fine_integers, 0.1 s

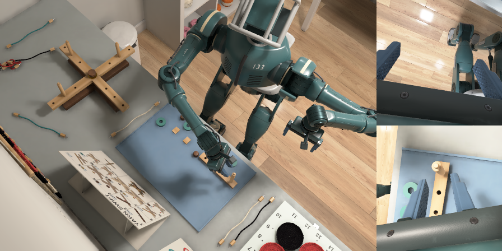R 475 169 934, -8 49 -87, 98 17 0, 34. L 248 342 1030, -1 0 -100, 0 -100 0, 110. Base. Camera 1019 303 2370, -38 -23 -89, -57 82 3
47496,16906,93384,-17415,-20755,-4652,3397,24805,34239,102994,31380,4,-156,11000,0,0,0

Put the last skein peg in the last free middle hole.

47307,18523,90384,-17428,-20756,-4631,3397,24816,34269,102976,31376,5,-160,11000,1,5,1
